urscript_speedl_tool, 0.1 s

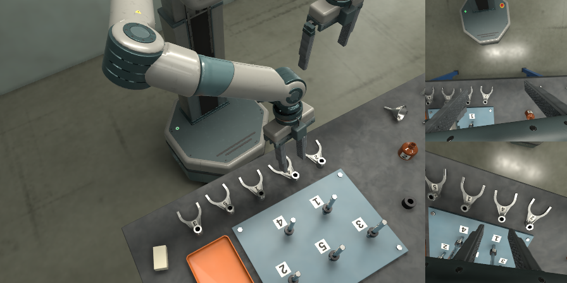R 162 859 446, 15 96 -22, 80 1 59, 55. L 246 679 671, 0 100 0, 83 0 56, 128. Camera 979, -6 86 51, 100 7 0

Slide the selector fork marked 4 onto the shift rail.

speedl(in_tool([0.005, 0.022, 0.094, 0.00, 0.00, 0.00]), a=5) # right
rq_move(145) # right
speedl(in_tool([0.000, 0.000, 0.000, 0.00, 0.00, 0.00]), a=5) # left
rq_move(0) # left
